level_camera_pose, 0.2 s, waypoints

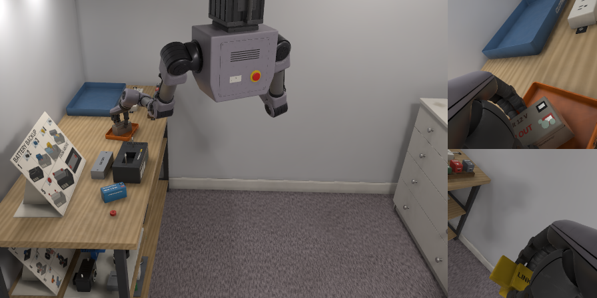R 149 817 2204, 0 100 0, -22 1 97, 28, tips 15 25 124, 22 68 125, 5 68 125, -12 43 56, -28 40 51. L -506 1044 2059, 0 100 0, 79 0 -62, 39, tips 15 -21 124, 23 -74 125, 5 -74 125, -12 -43 56, -28 -40 51. Base. Camera 1099, 2 50 87, 100 -4 0
R537704801500600500478501597028t500500500i500500500m500500500r500500500l500500500 L374761765500600500579500438039t500500500i500500500m500500500r500500500l500500500 B500500500

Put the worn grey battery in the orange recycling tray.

R537704801500600500478501597014t504531488i499483495m500484494r500499501 L373762765500600500579500438043t499502500i500497500m500498500
